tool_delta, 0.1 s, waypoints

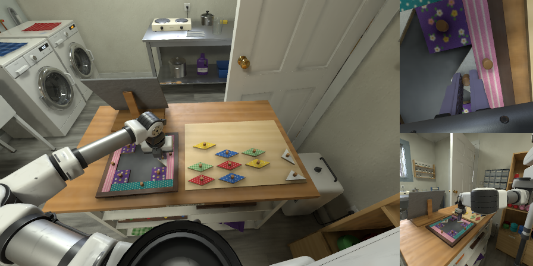R -159 590 405, -1 99 14, 100 0 8, 11. Base. Camera 1440, 0 74 68, 100 0 0

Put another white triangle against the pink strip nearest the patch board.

R500500499500499501515 B500500500
